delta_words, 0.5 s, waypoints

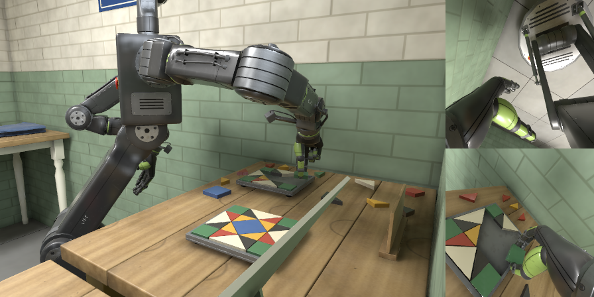R 235 261 909, -1 100 -1, 30 1 96, 37, tips 14 20 124, 24 72 125, 6 72 125, -10 42 56, -22 42 51. L -353 380 1165, -77 46 -43, -29 -87 -41, 96, tips 15 12 123, 21 -106 124, 4 -106 125, -13 -107 122, -28 -104 102. Base. Camera 1135, 0 21 98, 100 0 0

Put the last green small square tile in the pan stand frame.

R right 18 down 5 away 51 tipaway 1 cw 17 close 15t501511498i499495499m500495498r500500500l500500500 L right 0 tipaway 0 B500500500
